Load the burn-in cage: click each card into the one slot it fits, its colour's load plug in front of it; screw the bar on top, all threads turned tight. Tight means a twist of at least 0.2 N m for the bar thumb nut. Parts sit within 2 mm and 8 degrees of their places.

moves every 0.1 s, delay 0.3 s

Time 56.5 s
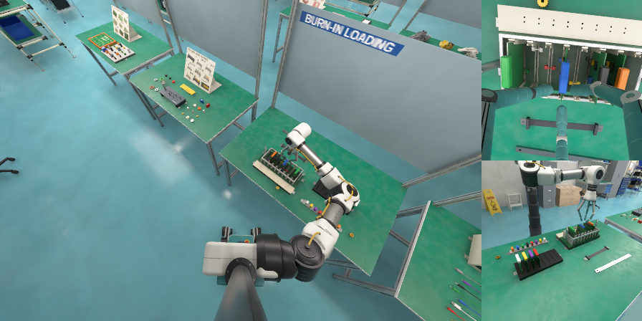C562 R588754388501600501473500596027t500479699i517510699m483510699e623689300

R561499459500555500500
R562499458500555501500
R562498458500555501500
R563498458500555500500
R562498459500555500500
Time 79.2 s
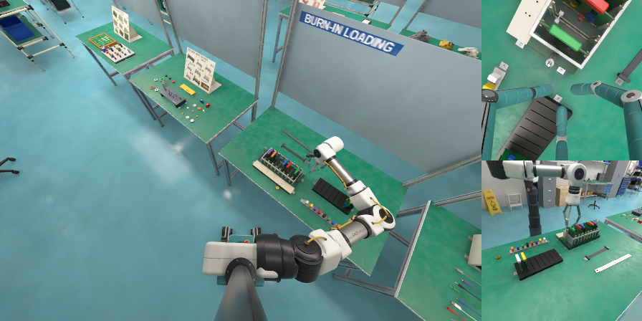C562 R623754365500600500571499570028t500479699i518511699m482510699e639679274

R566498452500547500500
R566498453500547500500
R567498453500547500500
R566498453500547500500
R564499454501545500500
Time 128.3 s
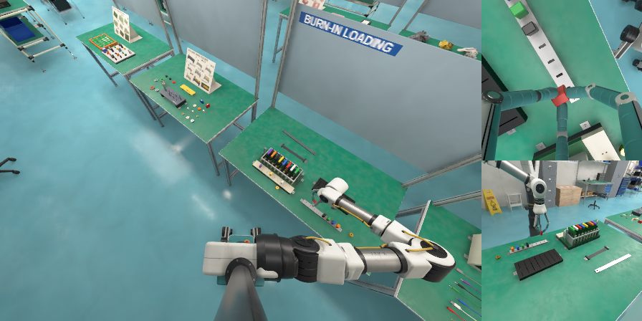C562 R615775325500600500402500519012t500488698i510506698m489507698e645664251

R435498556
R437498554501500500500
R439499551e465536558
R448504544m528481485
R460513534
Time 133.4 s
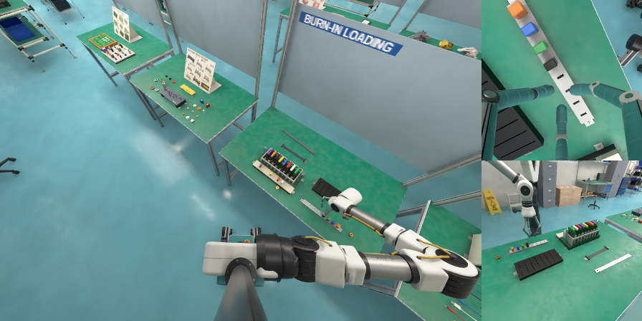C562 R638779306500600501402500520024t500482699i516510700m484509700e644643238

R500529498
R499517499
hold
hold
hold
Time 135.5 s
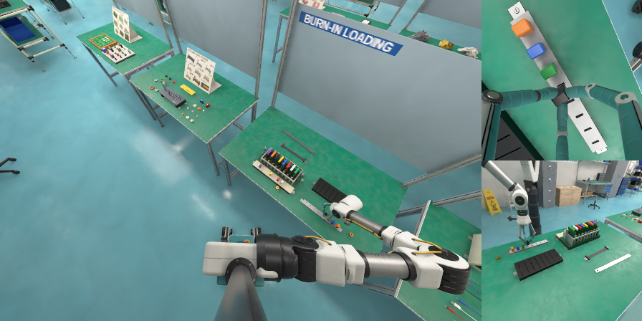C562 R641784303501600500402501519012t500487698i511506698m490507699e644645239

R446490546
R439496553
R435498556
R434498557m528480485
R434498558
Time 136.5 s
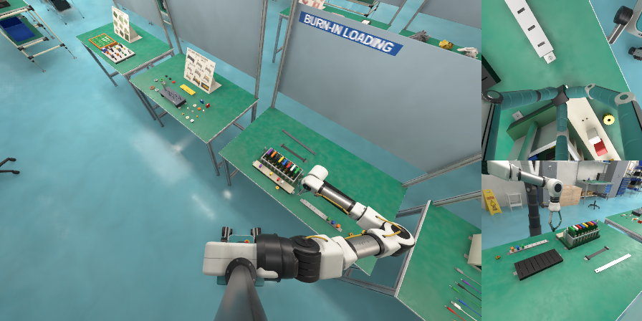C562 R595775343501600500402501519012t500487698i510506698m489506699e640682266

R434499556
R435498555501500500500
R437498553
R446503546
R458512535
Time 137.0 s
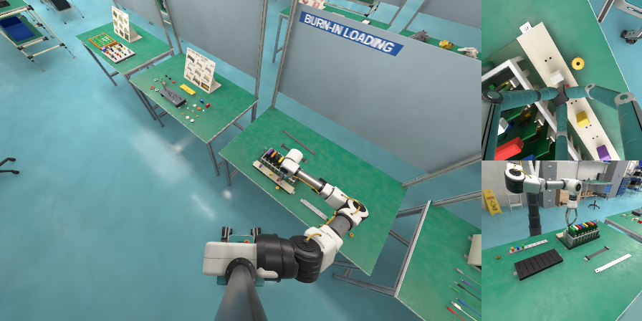C562 R567775367500600499402500519012t500487698i510506698m489506699e621700294

R473520523
R486525511
R495520503i473485487m528479484
R498512499
R499504498
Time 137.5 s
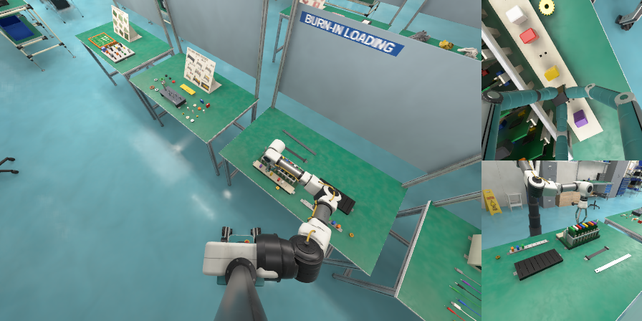C562 R551781381500600499402500519012t500487698i510506698m489506699e605706307

hold
hold
R499503499502499500500
R498508499503498501500i475484487
R498512498503498501500
R499513498502499500500
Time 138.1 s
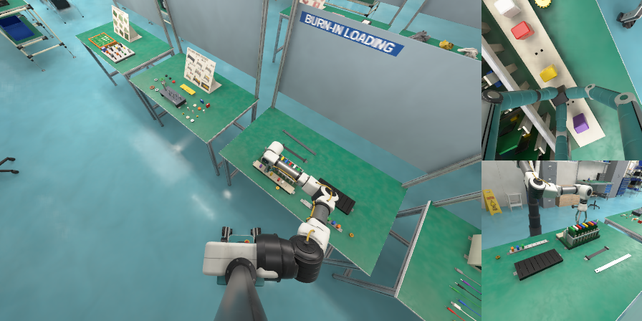C562 R551784381500600500402500519012t500487698i510506698m489506699e604708307

R499513499
R499514499
R499513498
Ri476485489
Ri473485487m530484485
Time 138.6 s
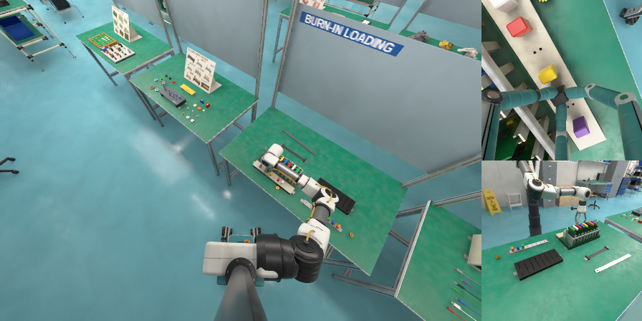C562 R550788383500600504402499517011t500487698i510506698m489505698e604709306

hold
hold
R500503499t500511496i486492494m515491494
R499499499t500499500i500499500m500499500
R499498499i501500500m499500500
R499498499t500499500i501500500m499500500
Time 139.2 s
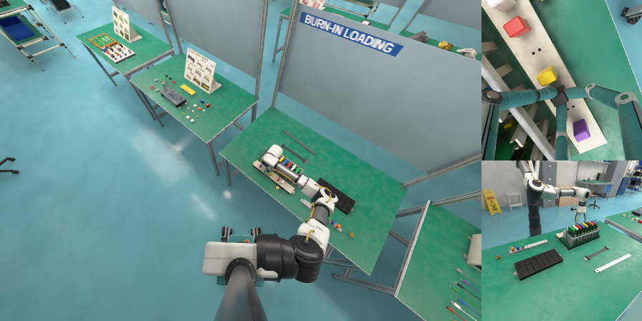C562 R551789383500600504402499517012t500487698i510506697m489506698e605710306

Rt500499500
R499496499
R499487499e505492502
R501477498
R507467492
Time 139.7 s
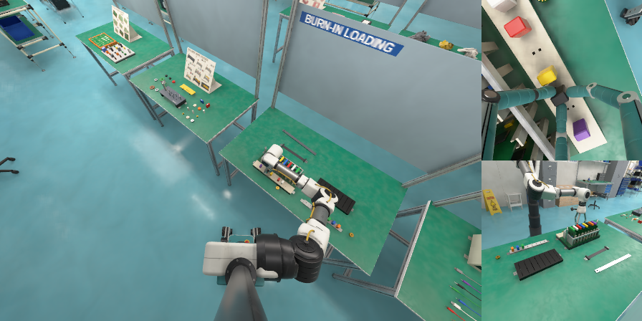C562 R550789382500600503402499517017t500484698i512507698m487507699e604709305

R515464484i501501500m498501500
R529471472t500499501i503502501m497502500
R543483460499500500500
R554493450t500498501i503502501m498502501
R560497445
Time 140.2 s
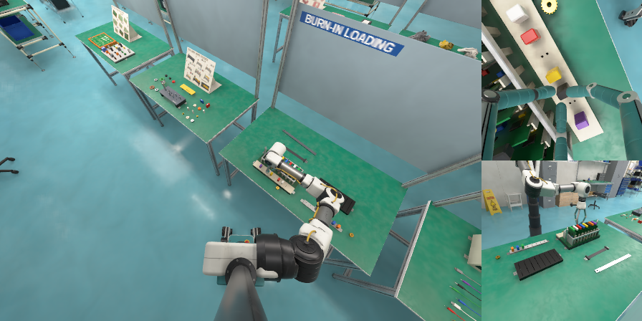C562 R555777377500600504402499517019t500483698i513507698m486508699e612704302

R562498443499501500500
R562499443
R562499443
R561499443498500500500
R562498442
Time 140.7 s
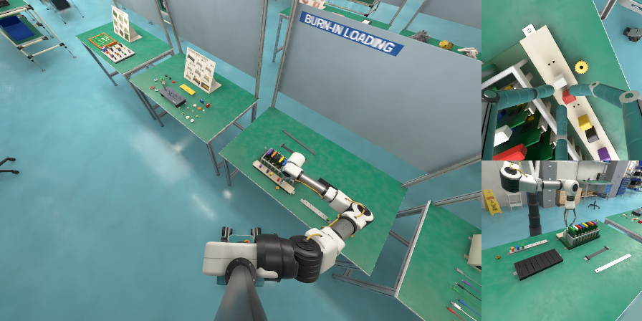C562 R581776355500600503402499518024t500481699i516509699m484509700e633693278

R562498443
R562498443
R562498443499501500500
R562498443
R562498443e498440462
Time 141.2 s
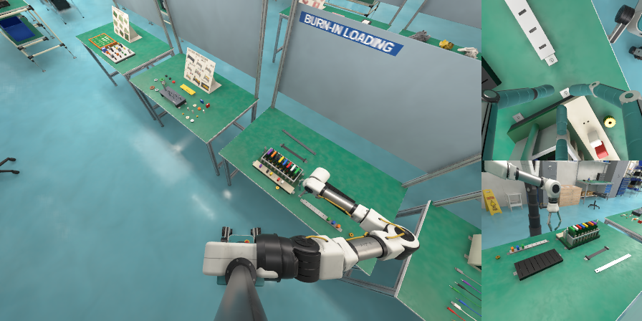C562 R608776332500600502402499518024t500481699i516509699m483509700e645669254

R562498443
R560500445
R552506451499501499500
R542515461
R527528475
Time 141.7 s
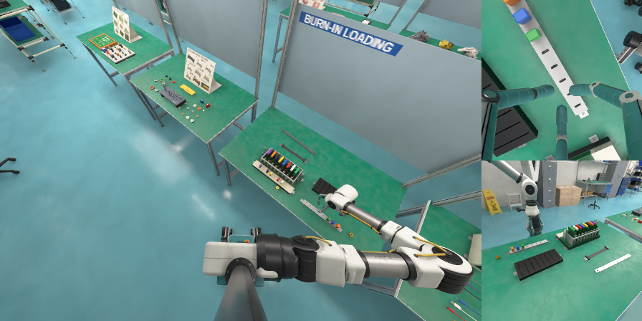C562 R635776308499600501402499519024t500481699i516509699m483509700e644643238

R514539486
R504538494
R500531498
R499517499
R498507499500500500500
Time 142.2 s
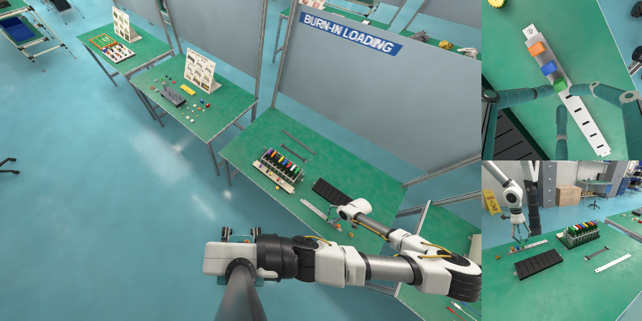C562 R647788297500600500402500520024t500481699i516509699m484509700e644644238

hold
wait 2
Rt500502501i499499501m503498500
Rt500504501i497498501m505497500
Rt500505500i496498500
Rt500507500i495497500m505497500
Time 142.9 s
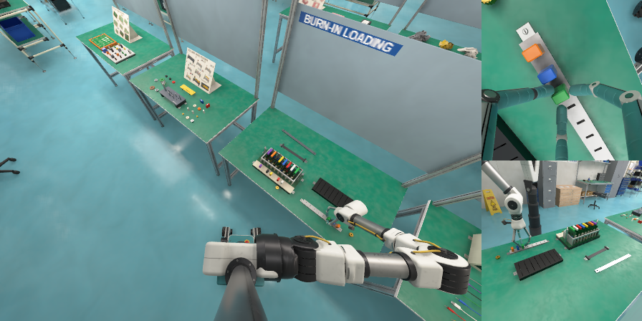C562 R647793297500600500402500520024t500482700i516509699m484509700e645647240

Rt500503499i498499499m502499499
Rt500510496i487492495m513492495
Rt500519491i476486488m524485488
Rt500525489i469482484m532481483
R499497499
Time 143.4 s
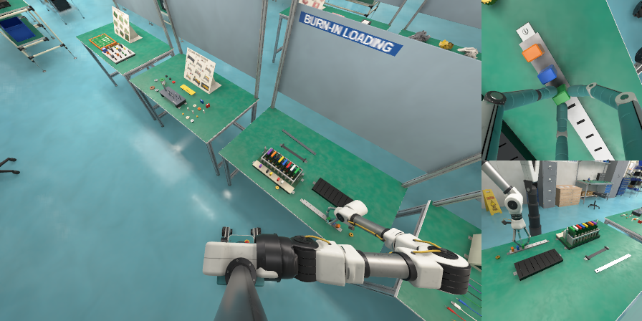C562 R647793297500600500402500520015t500487700i512507700m488507700e645647240

R499489499i472483486
R498478500t500522491m530480484
R496464502i471483486
R490456506
R480461516
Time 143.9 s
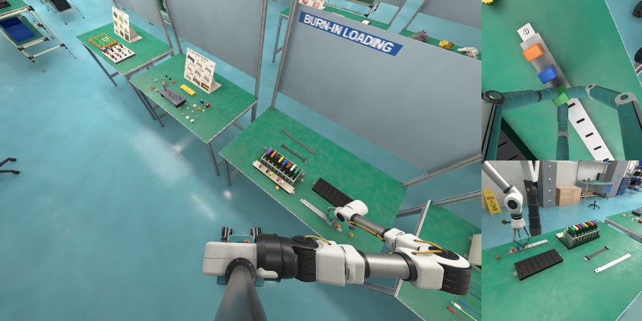C562 R647790297500600500402500520012t500489698i511507699m490508699e644645239

R467472527
R454486539
R445494548
R439498554
R437498555
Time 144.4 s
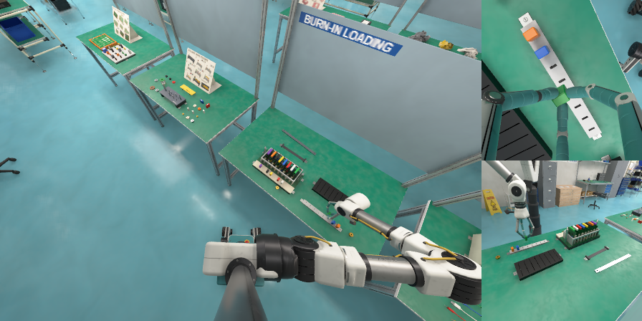C562 R638776306500600500402500520012t500489698i510507699m489507699e644641238

R436498555t500522492m530479484
R436498555
R437499555
R437499555e483562552
R439499553
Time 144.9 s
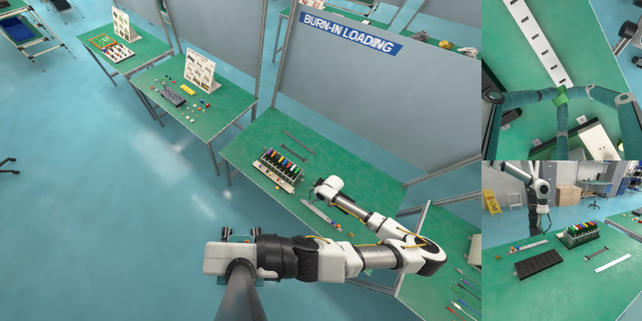C562 R611776329500600500402500520012t500488698i510507699m489507699e645666252

R443499549
R454506538
R467514527
R481520515
R491521506
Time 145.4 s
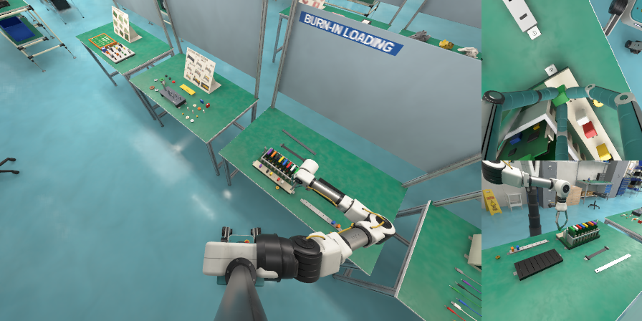C562 R587777350500600499402500520012t500488699i510507699m489507699e636690274

R496515501
hold
R499501499
hold
Ri472484486m531479483
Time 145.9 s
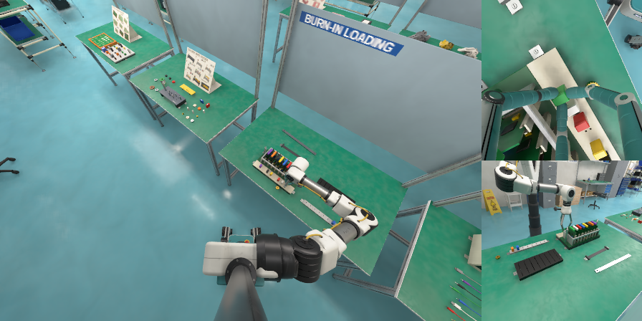C562 R582784354500600500402500520012t500488699i510507699m489507699e631696279

R499499499501500500500
R499501498503500502500
R499504497505500503500
R500507496
R500509497
R499510499
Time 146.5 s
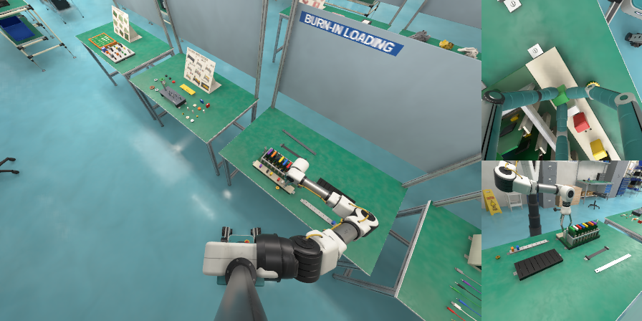C562 R582785354498600502402498520012t500488699i510507698m489507699e633696276

R498510499
R498512498
R499513498
R499512498
R499509499
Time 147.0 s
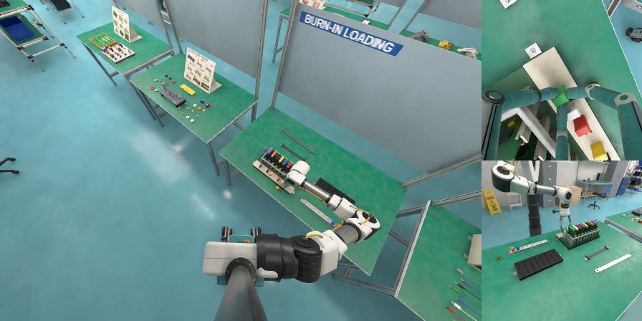C562 R582788355497600505402496520011t500488698i510507698m489507699e633697276

Rt500524490i472483486m530483485
hold
hold
R499503499t500512496i485491494m515491494
R499498499t500500501i500500501m500499500
R499498499t500499500i501500500m499500500
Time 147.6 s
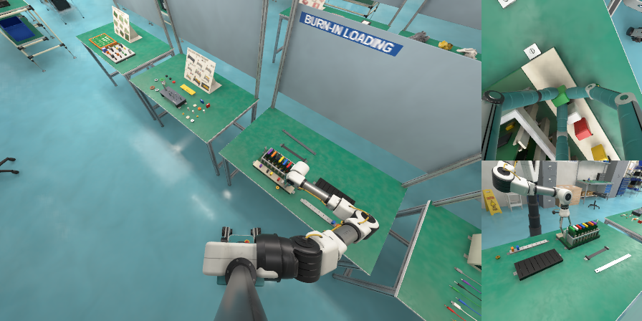C562 R583789355497600505402496520011t500488698i510507698m489507699e633697277

R499498499t500499500i501500500m499500500
Rt500498500i501500500m499500500
R499496498t500498500i501501500m499501500
R499488499t500498500i502501500m499501500
R500478498
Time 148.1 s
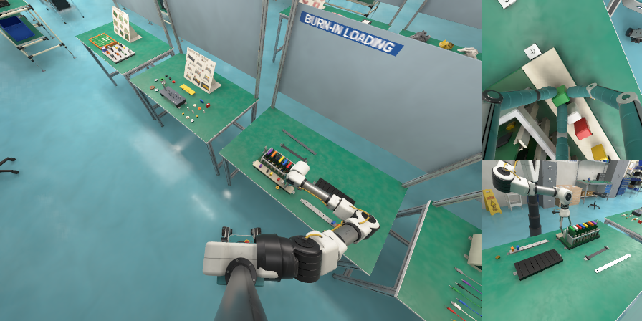C562 R582789354497600504402496520017t500485699i512508699m487508699e633697276

R505469493m499500500
R513466485t500499500i501500500
R528473474i502500500m498500500
R540483463499500500500t500498501
R551493453i501501501
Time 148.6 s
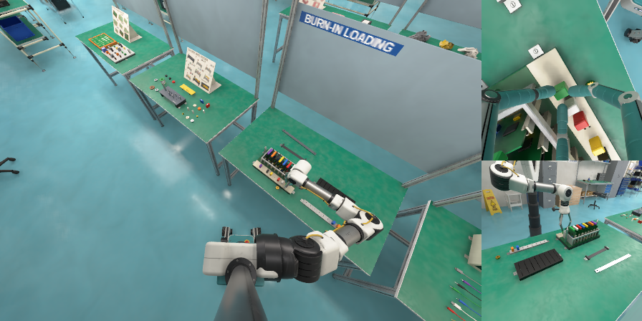C562 R584780352497600505402496520021t500483699i514509699m485509699e636692273

R557497448498499499500
R559498445
R560498445
R560498444499500499500
R560499445
